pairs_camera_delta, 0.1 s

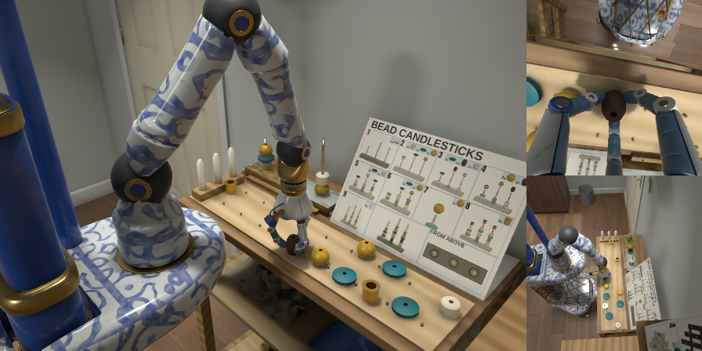R 73 164 1062, 3 88 47, -39 -43 82, 31, tips 0 -24 146, 20 11 145, -20 12 145. Base. Camera 688, -4 -88 -47

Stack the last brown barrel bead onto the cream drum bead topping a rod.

position x=+0 y=-6 z=-2 grip=-16 thumb thumb_x=+0 thumb_y=+8 thumb_z=-2 index index_x=-8 index_y=-5 index_z=-3 middle middle_x=+9 middle_y=-5 middle_z=-3
